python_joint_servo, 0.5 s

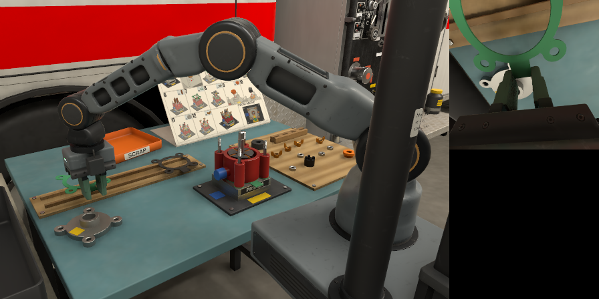R joints -47 55 64 0 60 39, 466 429 52, 1 1 -100, 13 -99 -1, 23. Torso joints 509. Base. Camera -316 539 466, 80 -46 -39, -49 -87 1
arm.servo_j([-0.813, 0.964, 1.121, 0.002, 1.048, 0.686])
arm.gripper.move(0.023)
torso.move(0.509)
base.move(0.000, 0.000, 0.000)

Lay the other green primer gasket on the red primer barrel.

arm.servo_j([-0.737, 0.611, 1.629, 0.001, 0.899, 0.610])
arm.gripper.move(0.020)
